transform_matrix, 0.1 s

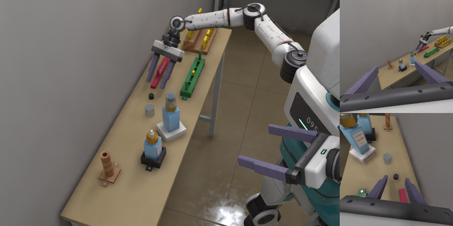R 444 -580 62, 51 39 -76, 61 -79 0, 61. L 356 64 411, 52 -76 -39, -85 -52 -11, 128. Camera 701 483 1088, -19 -64 -75, -95 30 -1
right matrix: 0.602 0.612 0.512 0.444 0.470 -0.791 0.393 -0.580 0.645 0.004 -0.764 0.062; gripper: 0.061
left matrix: 0.115 -0.848 0.517 0.356 -0.388 -0.518 -0.763 0.064 0.915 -0.113 -0.388 0.411; gripper: 0.128

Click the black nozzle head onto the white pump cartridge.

right matrix: 0.607 0.613 0.506 0.452 0.468 -0.790 0.395 -0.573 0.642 -0.003 -0.767 0.049; gripper: 0.048
left matrix: 0.116 -0.847 0.519 0.356 -0.388 -0.519 -0.762 0.064 0.915 -0.113 -0.388 0.411
